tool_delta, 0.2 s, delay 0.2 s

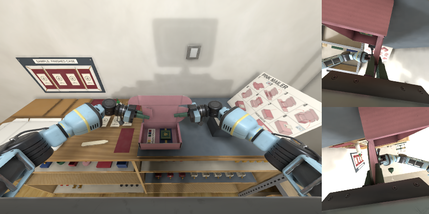R 86 434 430, -98 20 0, 0 1 -100, 3. L -77 445 426, 94 33 0, 1 -1 100, 7. Base. Head 0 41. Camera 583, 0 66 75, 100 0 0

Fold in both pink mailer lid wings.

R502502488501500496521 L500500500500500500499
